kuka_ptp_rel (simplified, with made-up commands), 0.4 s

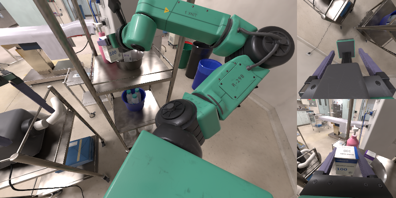R joints 57 128 -32 127 -105 42 51, 447 -401 160, 91 -31 -28, -33 -94 0, 59. L joints 127 12 -86 88 127 -101 82, 389 -41 100, 0 0 -100, 0 -100 0, 80. Torso joints 722. Camera 87 -71 311, 30 -59 -75, -89 -46 0

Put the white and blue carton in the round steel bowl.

R: PTP_REL {A1 -5.29, A2 -1.67, A3 3.18, A4 -3.22, A5 -11.00, A6 11.38, A7 11.65}
R: GRIP(56.2)
L: PTP_REL {A1 0.19, A2 0.34, A3 0.11, A4 0.52, A5 0.17, A6 0.05, A7 0.25}
